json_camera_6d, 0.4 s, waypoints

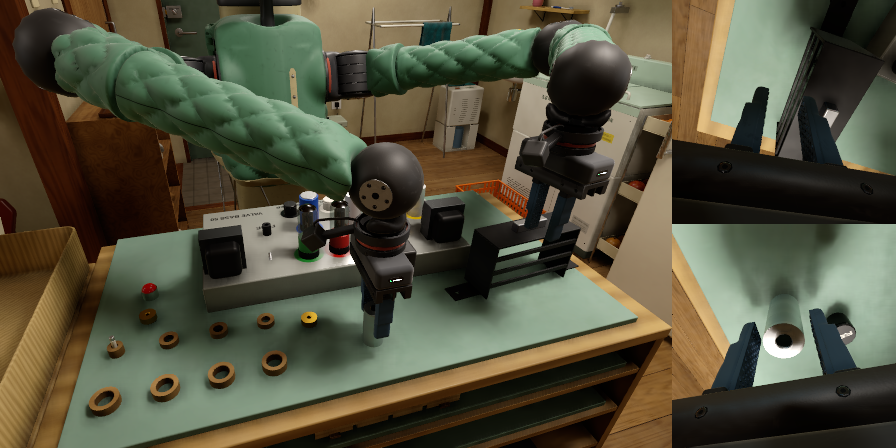R 55 129 583, -1 86 51, -25 -49 83, 45. L 305 3 609, -1 86 51, -42 -46 78, 28. Base. Camera 470, 0 -86 -51
{"right": {"position": [0.055, 0.129, 0.583], "rotation": [-0.968, 0.123, -0.221, -0.253, -0.495, 0.831], "gripper": 0.045}, "left": {"position": [0.305, 0.003, 0.609], "rotation": [-0.909, 0.208, -0.362, -0.417, -0.463, 0.782], "gripper": 0.028}, "base": [0.000, 0.000, 0.000]}

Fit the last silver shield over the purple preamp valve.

{"right": {"position": [0.055, 0.129, 0.584], "rotation": [-0.968, 0.129, -0.216, -0.252, -0.495, 0.831], "gripper": 0.016}, "left": {"position": [0.305, 0.002, 0.609], "rotation": [-0.909, 0.208, -0.362, -0.418, -0.463, 0.782], "gripper": 0.028}, "base": [0.000, 0.000, 0.000]}
